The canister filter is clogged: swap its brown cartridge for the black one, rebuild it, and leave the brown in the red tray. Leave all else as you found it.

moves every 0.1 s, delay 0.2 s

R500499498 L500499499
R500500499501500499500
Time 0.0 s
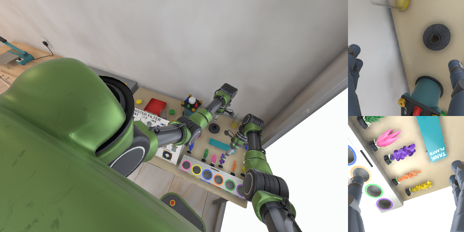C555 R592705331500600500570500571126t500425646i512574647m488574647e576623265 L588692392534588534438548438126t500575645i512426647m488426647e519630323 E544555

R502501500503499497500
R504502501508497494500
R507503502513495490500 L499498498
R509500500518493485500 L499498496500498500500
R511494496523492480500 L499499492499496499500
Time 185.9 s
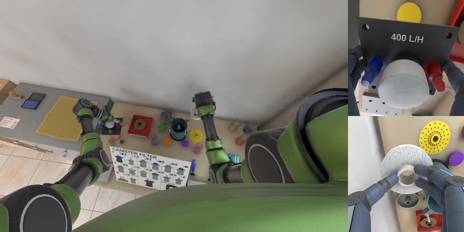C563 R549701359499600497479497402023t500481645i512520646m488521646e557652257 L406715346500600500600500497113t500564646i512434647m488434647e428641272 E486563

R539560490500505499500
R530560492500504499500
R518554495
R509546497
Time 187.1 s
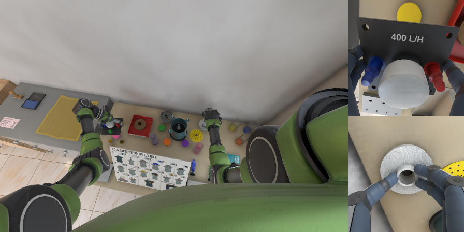C563 R565734355499600496472496404023t500480646i512520646m488520646e557652257 L406715346500600500600500497113t500564646i512434647m488434647e428641272 E486563

R501499499t500505499i500496499m500496499
Rt500499500i500499500m500499500
R501498499t500498500i500502500m500502500
R500497499t500497500i500503500m500503500
R500492499
R498485500
R492471501t500498500m500499500
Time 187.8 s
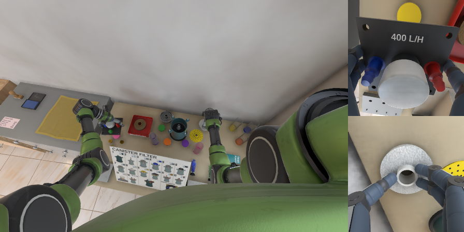C563 R565734355499600496472496404028t500477646i512522646m488523646e557652257 L406715346500600500600500497113t500564646i512434647m488434647e428641272 E486563

R484458503501498500500m500499500
R473448505501496500500m500500501
R464445507501494500500m500501500
R457445508500494501500
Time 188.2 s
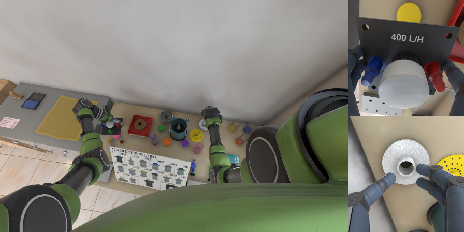C563 R562725356499600497472497404031t500475646i512523646m488523646e556652255 L406715346500600500600500497113t500564646i512434647m488434647e428641272 E486563

R452447510500493501500
R449449510500493501500
R446453511501492500500
R442461512501492500500
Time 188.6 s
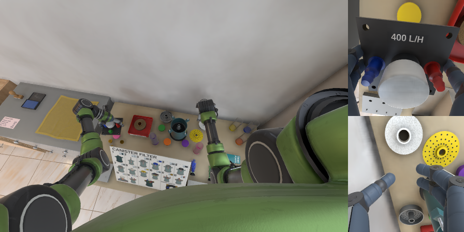C563 R549708359500600497479497402031t500475646i512523646m488523646e557652258 L406715346500600500600500497113t500564646i512434647m488434647e428641272 E486563

R438470513501491500500
R434481513501491501500
R432491514501490501500
R432503514501490501500
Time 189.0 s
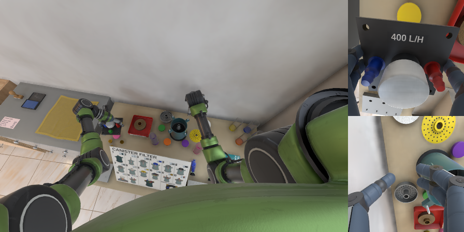C563 R530696363500600499488499401032t500475646i512523646m488524646e554651266 L406715346500600500600500497113t500564646i512434647m488434647e428641272 E486563

R434514514501490500500
R439528513501491501500
R446539511501492501500
R458548508501494501500
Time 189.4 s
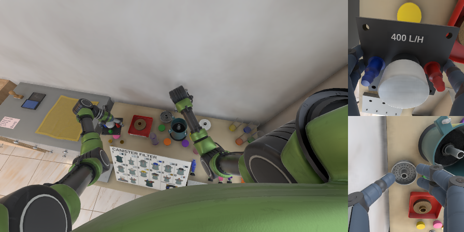C563 R511696368500600499497499400032t500475646i512523646m488524646e549650273 L406715346500600500600500497113t500564646i512434647m488434647e428641271 E486563

R469552505
R483549502
R492542500500499501500
R498531500 Lt500454499i500535502m500535502
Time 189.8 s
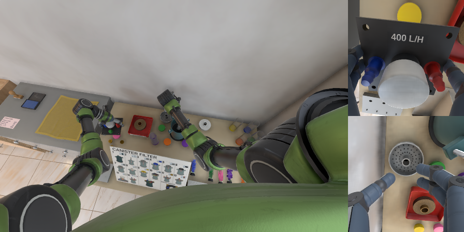C563 R495712372500600500505500400032t500475646i512523646m488524646e542647281 L406715346500600500600500497113t500564646i512434647m488434647e428641271 E486563

R501521499
hold
R501505499
hold
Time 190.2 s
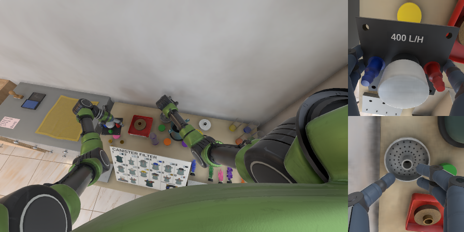C563 R494721372500600500506500400032t500475646i512523646m488524646e540647283 L406715346500600500600500497113t500564646i512434647m488434647e428641271 E486563

hold
hold
R502504499
R502511499501499500500
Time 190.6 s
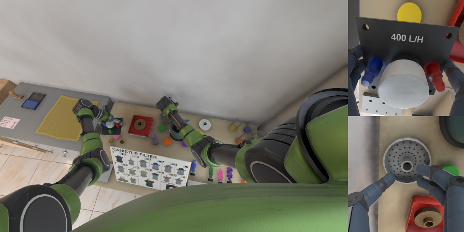C563 R494723372500600500506500400032t500475646i512523646m488524646e540647283 L406715346500600500600500497113t500564646i512434647m488434647e428641271 E486563

R502520499
R501526499
R501525499500500500500
R501519499
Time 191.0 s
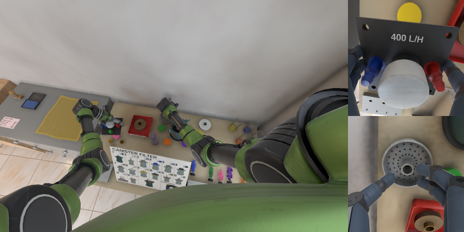C563 R494727372500600500507500400032t500475646i512523646m488524646e540647283 L406715346500600500600500497113t500564646i512434647m488434647e428641271 E486563

R501511499
hold
hold
hold
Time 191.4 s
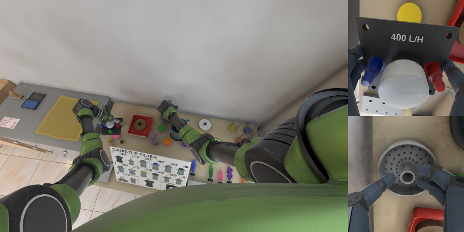C563 R494733372500600500506500400032t500475646i512523646m488524646e539646286 L406715346500600500600500497113t500564646i512434647m488434647e428641271 E486563

R501499499
hold
Rt500509499i500492500m500492500
Rt500503499i500499500m500499500
Rt500506498i500497499m500497499
Rt500505500i500495500m500495500
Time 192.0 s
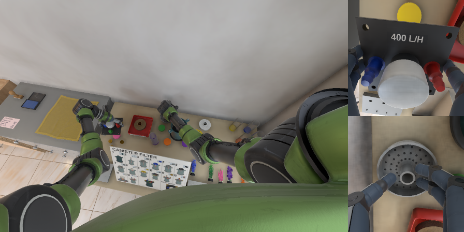C563 R494733372500600500506500400023t500480645i512520647m488520646e539646286 L406715346500600500600500497113t500564646i512434647m488434647e428641271 E486563

Rt500503500i500496500m500496500
Rt500503501i500496501m500496501
Rt500499500i500495500m500501500
Rt500501500i500499500m500499500
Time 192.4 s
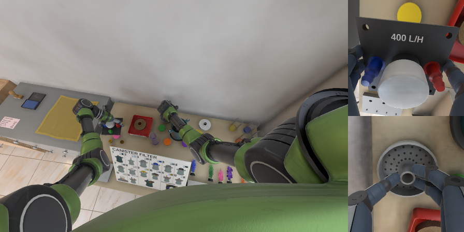C563 R494733372500600500506500400017t500483645i512517647m488517647e539646286 L406715346500600500600500497113t500564646i512434647m488434647e428641271 E486563

Rt500505498i500497498m500495498
Rt500508497i500496498m500494498
R501496499t500506498m500496499
R501491499t500506498m500496499
R501480499m500495498
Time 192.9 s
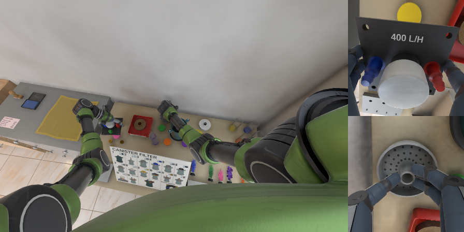C563 R494733372500600500506500400015t500484645i512515646m488516646e539646286 L406715346500600500600500497113t500564646i512434647m488434647e428641271 E486563

R501467499t500506498i500495498m500494498
R501453499i500494498
R501441499t500507498
R501434499m500494498
